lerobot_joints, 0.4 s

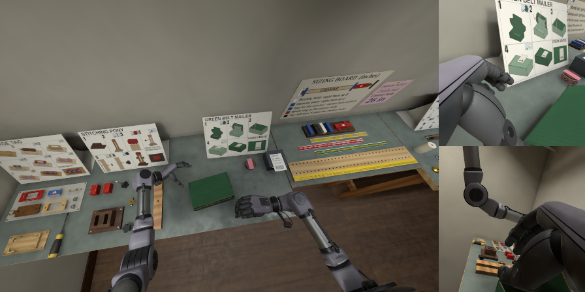R joints -25 26 115 109 -74 -72, 234 -115 1092, -12 77 -63, 32 63 71, 28, tips 15 28 124, 23 73 125, 5 68 125, -13 70 122, -33 70 109. L joints 16 6 72 63 -73 -22, 498 122 997, -31 -66 -68, -90 44 -2, 96, tips 15 12 123, 26 -105 124, 5 -106 126, -16 -106 122, -39 -100 104. Torso joints 707. Base. Head -12 62. Camera 223 -14 1802, 46 -10 -88, -21 -98 0
{"right_j1.pos": -25.1, "right_j2.pos": 25.7, "right_j3.pos": 115.2, "right_j4.pos": 109.4, "right_j5.pos": -73.9, "right_j6.pos": -72.1, "right_grip.pos": 29, "right_thumb_x.pos": 15.2, "right_thumb_y.pos": 27.9, "right_thumb_z.pos": 123.7, "right_index_x.pos": 22.8, "right_index_y.pos": 72.5, "right_index_z.pos": 125.3, "right_middle_x.pos": 5.0, "right_middle_y.pos": 68.3, "right_middle_z.pos": 124.7, "right_ring_x.pos": -12.8, "right_ring_y.pos": 69.9, "right_ring_z.pos": 121.7, "right_little_x.pos": -32.9, "right_little_y.pos": 70.3, "right_little_z.pos": 109.3, "left_j1.pos": 16.0, "left_j2.pos": 6.1, "left_j3.pos": 72.1, "left_j4.pos": 62.8, "left_j5.pos": -73.4, "left_j6.pos": -21.8, "left_grip.pos": 100, "left_thumb_x.pos": 14.7, "left_thumb_y.pos": 12.2, "left_thumb_z.pos": 123.0, "left_index_x.pos": 25.9, "left_index_y.pos": -105.3, "left_index_z.pos": 124.4, "left_middle_x.pos": 5.0, "left_middle_y.pos": -106.0, "left_middle_z.pos": 125.6, "left_ring_x.pos": -16.1, "left_ring_y.pos": -106.1, "left_ring_z.pos": 121.8, "left_little_x.pos": -39.4, "left_little_y.pos": -100.4, "left_little_z.pos": 104.1, "t1.pos": 707.5, "forward.pos": 0.0, "left.pos": 0.0, "turn_left.pos": 0.0, "pan.pos": -12.1, "tilt.pos": 61.9}

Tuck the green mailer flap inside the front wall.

{"right_j1.pos": -22.6, "right_j2.pos": 7.8, "right_j3.pos": 119.3, "right_j4.pos": 92.2, "right_j5.pos": -86.8, "right_j6.pos": -48.7, "right_grip.pos": 31, "right_thumb_x.pos": 15.1, "right_thumb_y.pos": 24.0, "right_thumb_z.pos": 124.2, "right_index_x.pos": 22.8, "right_index_y.pos": 69.2, "right_index_z.pos": 125.3, "right_middle_x.pos": 5.0, "right_middle_y.pos": 69.3, "right_middle_z.pos": 124.5, "right_ring_x.pos": -13.1, "right_ring_y.pos": 70.2, "right_ring_z.pos": 121.8, "right_little_x.pos": -32.7, "right_little_y.pos": 70.8, "right_little_z.pos": 109.3, "left_j1.pos": 24.5, "left_j2.pos": -1.3, "left_j3.pos": 58.6, "left_j4.pos": 51.2, "left_j5.pos": -80.5, "left_j6.pos": 3.3, "left_grip.pos": 100, "left_thumb_x.pos": 14.8, "left_thumb_y.pos": 11.9, "left_thumb_z.pos": 123.5, "left_index_x.pos": 26.0, "left_index_y.pos": -105.3, "left_index_z.pos": 124.4, "left_middle_x.pos": 5.0, "left_middle_y.pos": -106.0, "left_middle_z.pos": 125.6, "left_ring_x.pos": -16.5, "left_ring_y.pos": -106.1, "left_ring_z.pos": 121.9, "left_little_x.pos": -39.3, "left_little_y.pos": -102.5, "left_little_z.pos": 103.5, "t1.pos": 707.5, "forward.pos": -0.2, "left.pos": -0.1, "turn_left.pos": 0.0, "pan.pos": -12.2, "tilt.pos": 61.9}
